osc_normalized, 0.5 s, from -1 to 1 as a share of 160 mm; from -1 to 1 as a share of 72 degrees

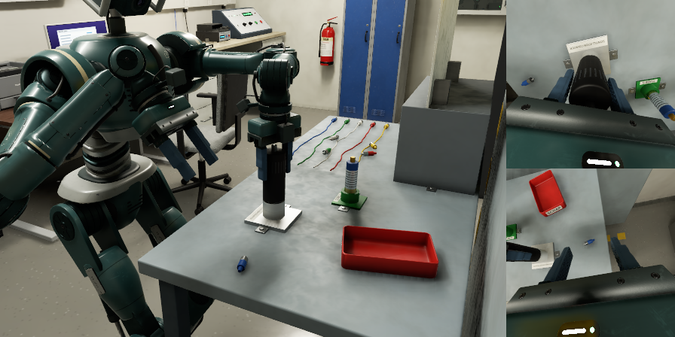R 431 -265 208, 64 3 -77, 5 -100 1, 67. L 472 -41 120, 0 0 -100, 42 91 0, 57. Base. Camera 845 -855 494, -43 82 -38, 89 46 -1

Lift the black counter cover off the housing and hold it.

[0.000, 0.000, 0.000, 0.000, 0.000, 0.000, -0.22, 0.000, 0.000, 0.003, -0.001, 0.001, -0.008, 0.35, 0.000, 0.000, 0.000]
